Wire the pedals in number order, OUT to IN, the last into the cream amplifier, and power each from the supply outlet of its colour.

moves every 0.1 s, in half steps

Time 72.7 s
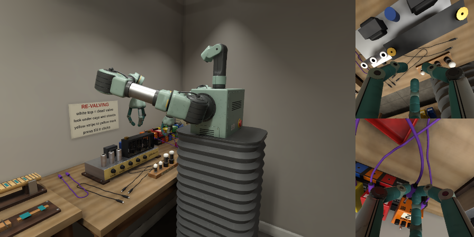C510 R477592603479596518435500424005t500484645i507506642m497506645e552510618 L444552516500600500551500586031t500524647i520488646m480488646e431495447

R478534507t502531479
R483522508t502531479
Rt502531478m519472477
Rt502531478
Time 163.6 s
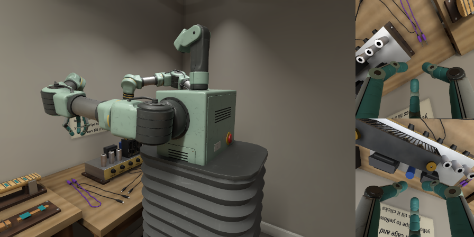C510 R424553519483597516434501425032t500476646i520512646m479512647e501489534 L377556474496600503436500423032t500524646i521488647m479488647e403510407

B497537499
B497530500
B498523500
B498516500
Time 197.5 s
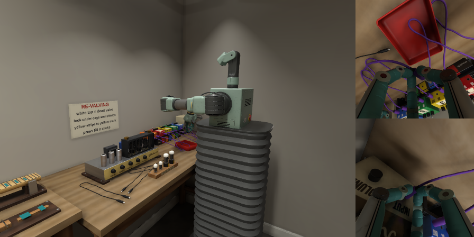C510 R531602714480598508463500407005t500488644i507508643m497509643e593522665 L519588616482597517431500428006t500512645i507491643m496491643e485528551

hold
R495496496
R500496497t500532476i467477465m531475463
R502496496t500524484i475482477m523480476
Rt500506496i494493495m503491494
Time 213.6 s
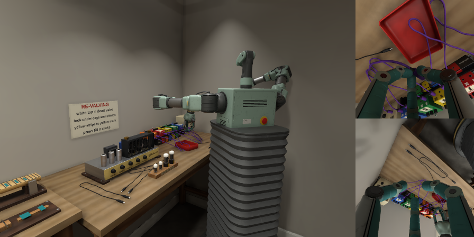C510 R620550658462591518457500410033t500476647i521512646m479512647e694474604 L519586617484597516428500431006t500512645i507491643m496491643e470527567

L458496467500488500500 B499498479
L462496469500490500500 B499499480
L463496470500490500500 B499499481
L464498472500490500500 B500499482
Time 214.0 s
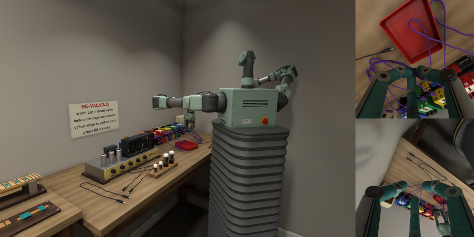C510 R629550656463591520452500412033t500476647i521512646m479512647e700474598 L519586616484597516428500431006t500512645i507491643m496491643e470527568

L465498474500492500500 B500499484
L470498477500492500500 B500499486
L474498479500494500500 B500499488
L478498481500494500500 B500500489
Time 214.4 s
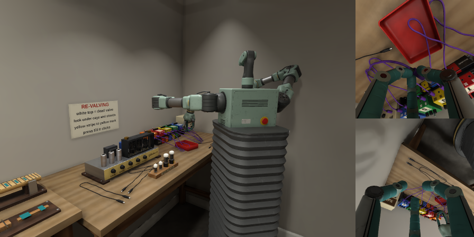C510 R635550655464591522448500415033t500476647i521512646m479512647e704474593 L519586616484597516428500431006t500512645i507491643m496491643e469527569

L482498483500494500500 B499500491
L485498486 B499500493
L489496488 B500499495
L494496492
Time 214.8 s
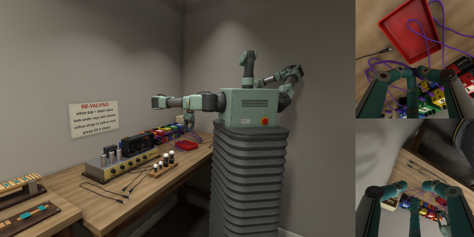C510 R639549654465591523446500416033t500476647i521512646m479512647e705474591 L518586616484597516428500430006t500512645i507491643m496491643e468527569

L498498497
hold
hold
hold
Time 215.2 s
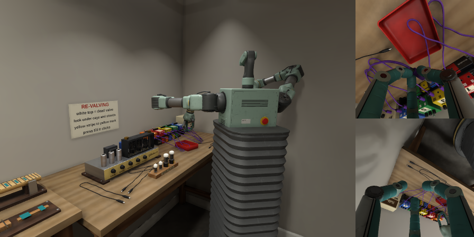C510 R639550654465591523446500416033t500476647i521512646m479512647e705474591 L518586616484597516428500430006t500512645i507491643m496491643e468527569

hold
hold
hold
R490504497e495512514 L503498510
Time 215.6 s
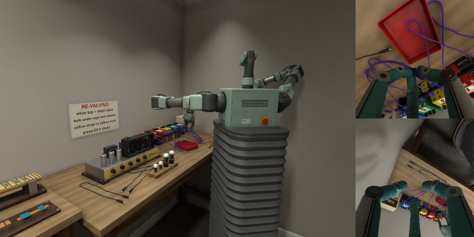C510 R639550654465591523446500416033t500476647i521512646m479512647e705474591 L518586616484597516428500430006t500512645i507491643m496491643e468527568

R476512495e494520522 L503498528
R453528490e485530536 L505500554
R433540490e474538549 L509502578
R410554487e461550564 L512502606
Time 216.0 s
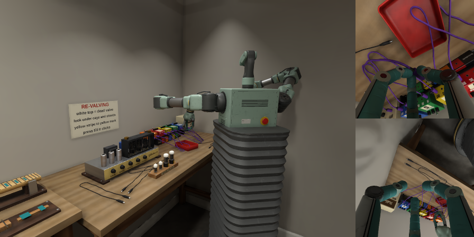C510 R631554653465591523446500416033t500476647i521512646m479512647e704478595 L519586625484598516428500430006t500512645i507491643m496491643e471527573

R394564485e448560574 L514502625
R382570483e433560578 L515502636
R380572483e416550575 L514504639t500473483i474520476m523520477
R378572481 L511506632503500500500t500470479i471522471m526522472
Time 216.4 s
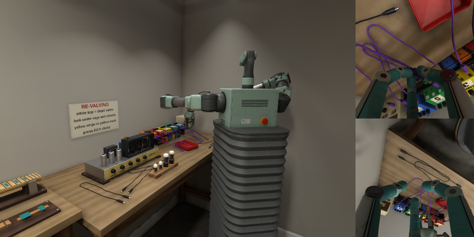C510 R613566651465591522446500416033t500476647i521512646m479512647e694486607 L521587648485598515428500430006t500512645i507491643m497491643e481527585

R378572481501502502500 L506512621t500468476i468523466m529524467
R378574481 L496520601t500466474i467524463m530525464
R378572481 L486528578i467524464
R390566483 L478534554
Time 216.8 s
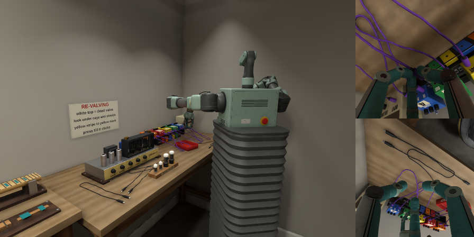C510 R593579649465591523445500416033t500476647i521512646m479512647e676492616 L520591664485598516428500430006t500512645i507491643m497491643e492529594

R404558485e401542534 L475534534
R428544487e422534523 L478528521t500468476i469523467m529524467
R450530490 L484520509t500473482i473520475m524521475
R472516493 L492510503t500475485i476519479m521520479
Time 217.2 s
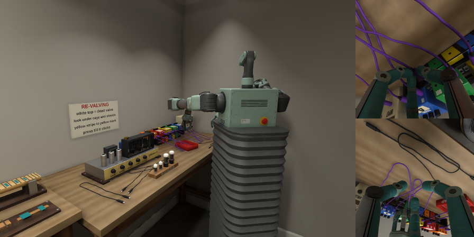C510 R581586647465591523445500416033t500476647i521512646m479512647e662497621 L516596668485597516428500430006t500512645i507491643m496491643e494532595

hold
L502498499t500475484
hold
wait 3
R505498496 L505496496
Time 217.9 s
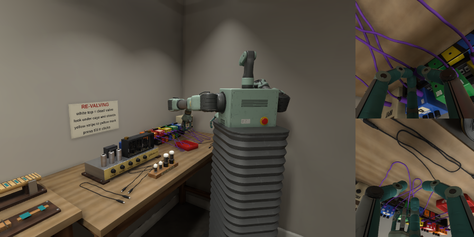C510 R580587647465591523445500416033t500476647i521512646m479512647e661498621 L516597668484597516428500430006t500513645i507491643m496491643e495533595

L506496498
R506500498
hold
R503498498
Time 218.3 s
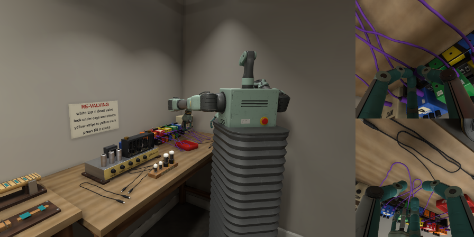C510 R580587647465591523445500416033t500476647i521512646m479512647e661498621 L517597668484597516428500430006t500513645i507491643m496491643e495533595

hold
hold
L497496500
L492496503
L485496506
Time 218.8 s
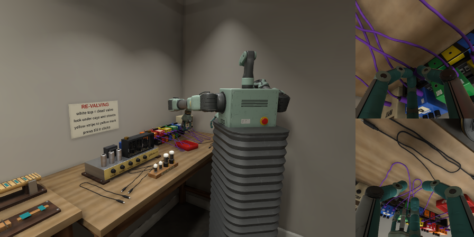C510 R580587647465591523445500416033t500476647i521512646m479512647e661498621 L516597669484597516428500430006t500513645i507491643m496491643e495533595

L480496510
L478496511
L480496513
L483496510
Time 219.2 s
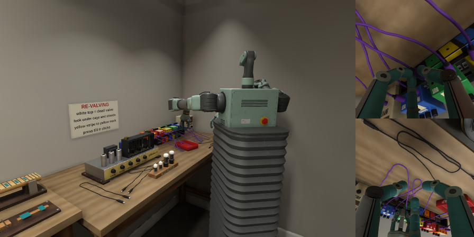C510 R580587647465591523445500416033t500476647i521512646m479512647e661498621 L512597671485597516428500430006t500513645i507491643m496491643e495533595

L486496508
L489496506
L492496503
hold
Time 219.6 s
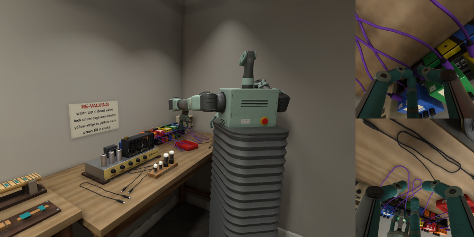C510 R580587647465591523445500416033t500476647i521512646m479512647e661498621 L510597672485597516428500430006t500513645i507491643m496491643e496533596

hold
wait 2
L496496501
L490496503
L480496507
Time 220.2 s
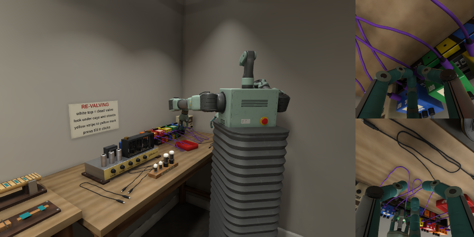C510 R580587647465591523445500416033t500476647i521512646m479512647e661498621 L509597673485597516428500430006t500513645i507491643m496491643e496533596

L472496509
L464496509t500473482i474520476m523520477
L462496506501498502500t500470479i471522471m526522472
L467496502t500467476i467523466m529524467
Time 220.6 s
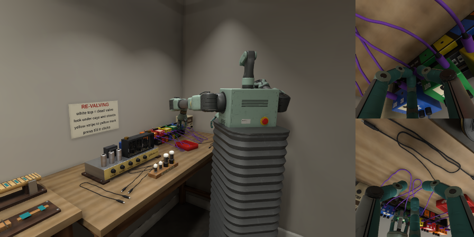C510 R581587647465591523445500416033t500476647i521512646m479512647e661498621 L507596674485598516428501431007t500512645i508491644m497490643e497533596

Lt500466474i466524463m529525464
L474496502
Lm529526464
hold
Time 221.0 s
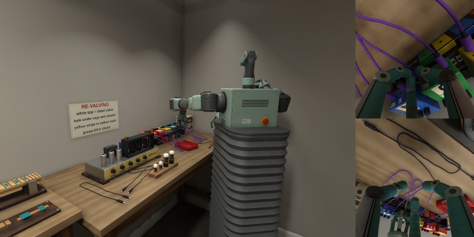C510 R581587647465591523445500416033t500476647i521512646m479512647e661498621 L506597674485598516428501430007t500511644i508490644m498489643e497533596

hold
hold
hold
hold
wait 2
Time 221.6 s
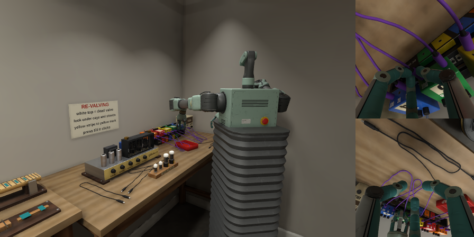C510 R581587647465591523445500416033t500476647i521512646m479512647e661498621 L505597675485598516428501430007t500510644i508490644m498489643e496533596

hold
L477496502
L472496506
L470496507
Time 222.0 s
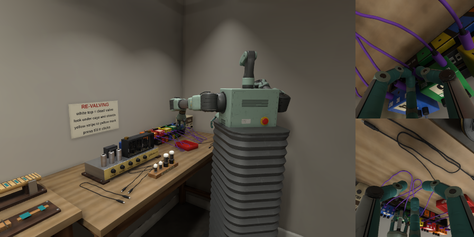C510 R581587647465591523445500416033t500476647i521512646m479512647e661498621 L504597675485598516428501430007t500510644i508490644m498489643e497533596

L469496506
hold
hold
L482496503
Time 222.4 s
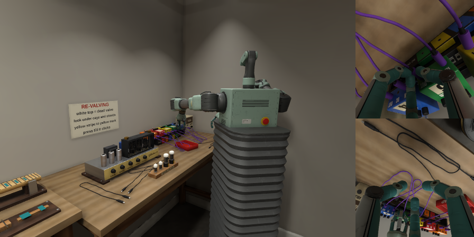C510 R581587647465591523445500416033t500476647i521512646m479512647e661498621 L504597675486598516428501430007t500510644i508490644m498489643e498533597

L493496500
L504496499
L512496499
L513494498
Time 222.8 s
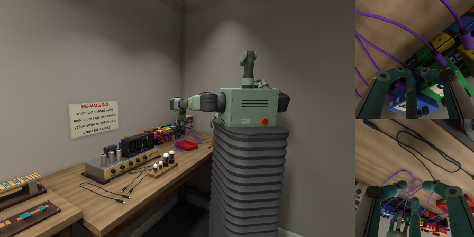C510 R580587647465591523445500416033t500476647i521512646m479512647e661498621 L505597675484597516429500429006t500511644i508490644m497490643e498533597

hold
hold
hold
L505496496t500468476i466524463m530525464
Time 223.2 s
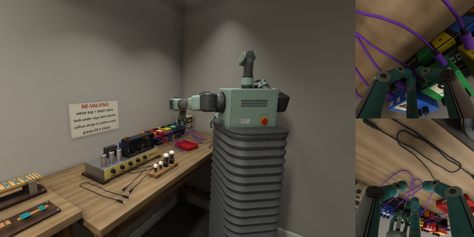C510 R580587647465591523445500416033t500476647i521512646m479512647e661498621 L505597675484597516429500429006t500511644i507491644m497490643e498533597

L503496498t500476484i474519476m523520476
L503498498t500495496i493508494m504509494
L503496498t500509502i509498503m487499503
Lt500511502i512497503m485498504
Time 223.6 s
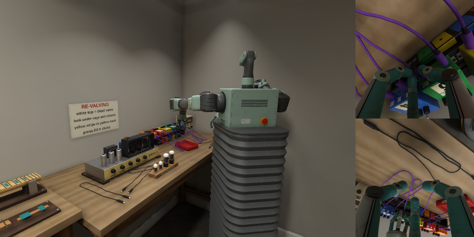C510 R580587647465591523445500416033t500476647i521512646m479512647e661498621 L505597676484597517429500430012t500516645i510491644m492492643e498533597

L504494495t500510502i511497503m487496504
L504490495t500505501i509499502m492498502
L505486494t500501500i503500500
L508480491t500499500m497500500
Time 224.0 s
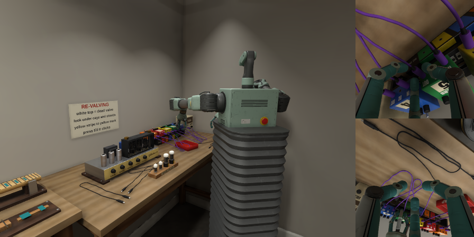C510 R580587647465591523445500416033t500476647i521512646m479512647e661498621 L506596675484597517429500430029t500523647i520489647m482489647e497532597

L512474489
L518460484t500499500
L524448482
L526430481
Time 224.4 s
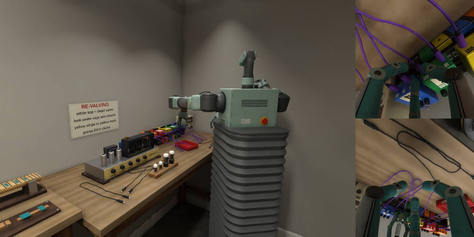C510 R580587647465591523445500416033t500476647i521512646m479512647e661498621 L508590673484597517429500430029t500522647i519489646m481489646e496529596

L524418482
L519416486
L516420488
L510434493
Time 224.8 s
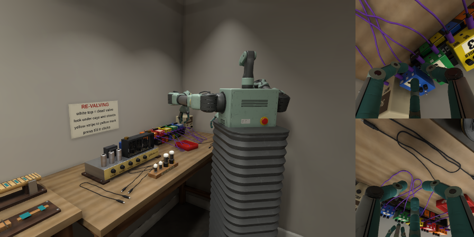C510 R580587647465591523445500416033t500476647i521512646m479512647e661498621 L511577672484597517429500430029t500522647i519489646m481489646e494522596

L506450495
L502470496
L502484496
hold
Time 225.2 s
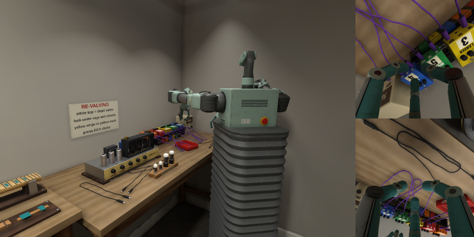C510 R580587647465591523445500416033t500476647i521512646m479512647e661498621 L511572671484597517429500430029t500522647i519489646m481489646e495518596

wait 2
Lt500503501i502499501m498498501
Lt500517505i515492505m486491505
Lt500535505i533481505m467481505
Lt500551500i544474500m456475500
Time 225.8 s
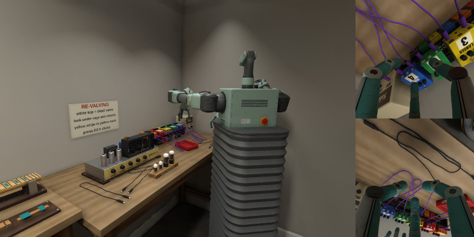C510 R580587647465591523445500416033t500476647i521512646m479512647e661498621 L511572671484597517429500430077t500547652i540477652m460477652e494518595

Lt500540496i538478495m462478495
Lt500527494
hold
Li504498499m496498499
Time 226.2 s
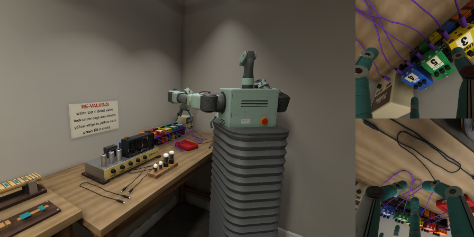C510 R580587647465591523445500416033t500476647i521512646m479512647e661498621 L511572671484597517429500430142t500582647i570460647m430460647e494518595

hold
Lt500499500
Lt500499500
Rt500498501i502501501m498501501
Rt500484504i514508504m486508504
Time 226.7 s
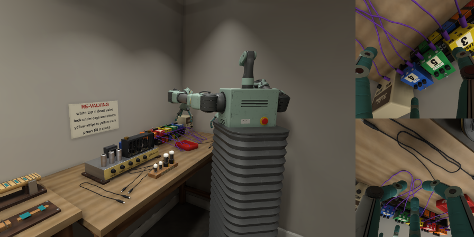C510 R580587647465591523445500416035t500474648i522513647m478513648e661498621 L511572671484597517429500430142t500582646i571459647m429459647e494518595

Rt500466504i532518504m468518504
Rt500455500i543525500m457525499
Rt500460496i537521496m463521495
Rt500475495i523513495m477513495
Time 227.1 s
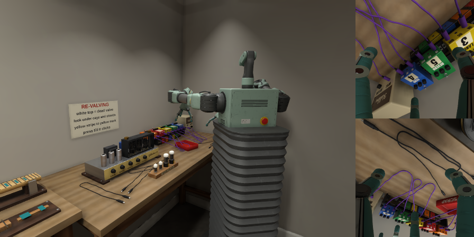C510 R580587647465591523445500416133t500426649i565538649m435537648e661498621 L511572671484597517429500430142t500582646i571459647m429459647e494518596

Rt500488497
hold
hold
hold
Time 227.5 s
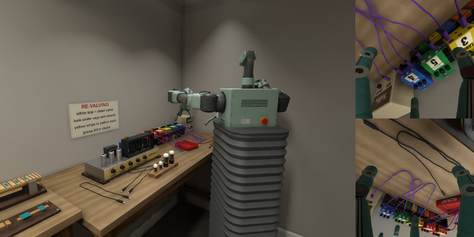C510 R580587647465591523445500416142t500418647i571541647m429541647e661498621 L511572671484597517429500430142t500582646i571459647m429459647e494518596

hold
L503484498
L503470498
L503444498
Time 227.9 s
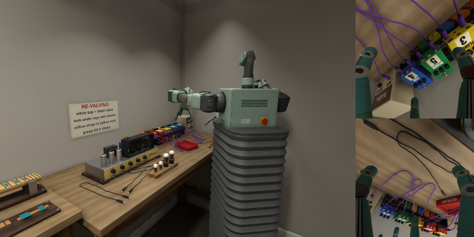C510 R580587647465591523445500416142t500418647i571541647m429541647e661498621 L511570671484597517429500430142t500582646i571459647m429459647e495517596

L500424497
L500410497
L500406497
L502420496
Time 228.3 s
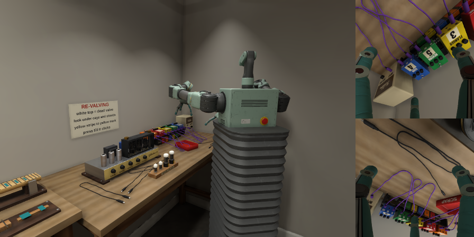C510 R580587647465591523445500416142t500418647i571541647m429541647e661498621 L511556672484597517429500430142t500582646i571459647m429459647e496509595

L502440496
L502464496
hold
hold
